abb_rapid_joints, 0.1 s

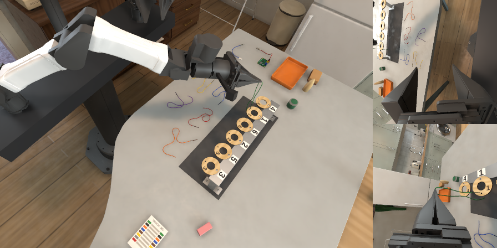R joints 38 63 54 -15 85 -103, 663 138 982, 72 67 -20, -1 -28 -96, 0. L joints 4 -53 146 56 72 104, 232 192 980, 46 -35 -82, -89 -17 -43, 75. Camera 702 -359 1439, -24 46 -85, 83 55 7
T_ROB_R: MoveAbsJ [38.2,62.9,54.0,-15.1,85.3,-102.6], vmax, fine, tool0;
T_ROB_R: g_MoveTo 0.0;
T_ROB_L: MoveAbsJ [4.4,-52.8,146.0,56.2,71.7,104.3], vmax, fine, tool0;
T_ROB_L: g_MoveTo 75.0;

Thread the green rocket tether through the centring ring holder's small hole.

T_ROB_R: MoveAbsJ [38.2,63.0,54.0,-15.0,85.3,-102.6], vmax, fine, tool0;
